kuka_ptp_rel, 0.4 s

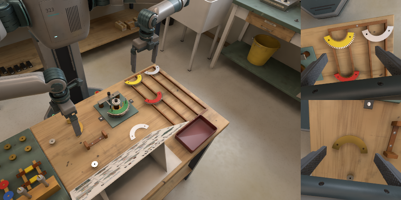R joints 91 48 -99 123 -95 82 -13, 499 -220 53, 0 0 -100, 100 -2 0, 128. L joints 95 54 -91 133 -87 90 -101, 453 240 126, 1 -1 -100, 1 100 -1, 128. Torso joints 647. Base. Camera 1067 -339 821, -44 48 -76, 66 75 9

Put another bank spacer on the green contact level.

R: PTP_REL {A1 0.02, A2 0.00, A3 0.03, A4 -0.14, A5 0.10, A6 0.01, A7 -0.15}
L: PTP_REL {A1 -5.15, A2 12.42, A3 -3.33, A4 2.36, A5 -7.38, A6 -3.65, A7 -9.82}
